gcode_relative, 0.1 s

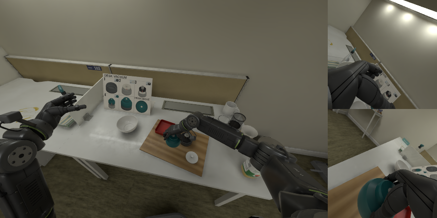R 496 -104 118, 0 -1 -100, 25 97 -1, 81, tips 12 -10 103, 19 89 104, 3 87 105, -10 84 103, -24 81 89. L 476 254 459, 67 -73 -11, -73 -68 4, 81, tips 13 10 103, 18 -89 104, 3 -89 105, -11 -90 102, -24 -88 86. Base. Camera 135 -9 719, 72 -8 -69, -11 -99 0

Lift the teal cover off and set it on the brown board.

T1 G91 G1 X0.1 Y0.2 Z-14.8 A0.1 B0.0 C-0.3 S70.2
